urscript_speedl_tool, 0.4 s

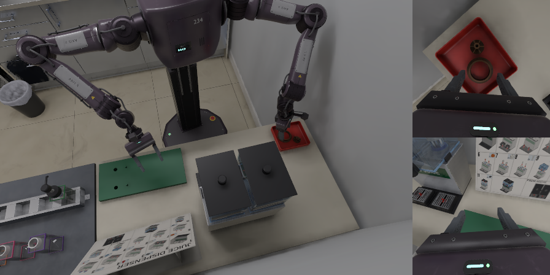R -246 880 348, 42 66 -63, -83 0 -55, 74. L 376 1018 569, 24 96 -15, -52 0 -85, 73. Base. Camera 1068, -2 88 47, 100 2 0

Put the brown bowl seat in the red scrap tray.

speedl(in_tool([0.000, 0.000, 0.000, 0.00, 0.00, 0.00]), a=5) # right
rq_move(83) # right
speedl(in_tool([-0.041, 0.057, -0.172, -0.10, 0.20, 0.25]), a=5) # left
rq_move(86) # left
set_base([0.000, 0.000, 0.000])
